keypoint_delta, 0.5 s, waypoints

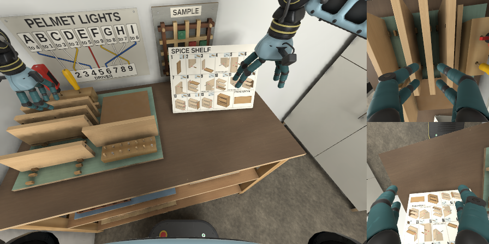R 235 286 389, 0 100 0, -100 0 0, 112, tips 19 -66 131, 19 66 131, -19 66 131, -19 -66 131. L -503 389 396, 1 100 -1, -12 1 99, 33, tips 19 25 131, 19 -25 131, -19 -25 131, -19 25 131. Base. Head 0 52. Camera 574, 0 79 61, 100 0 0

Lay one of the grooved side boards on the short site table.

R500500500 L478527501492500503506500497t500500500i500499500m500499500r500500500 B500500500
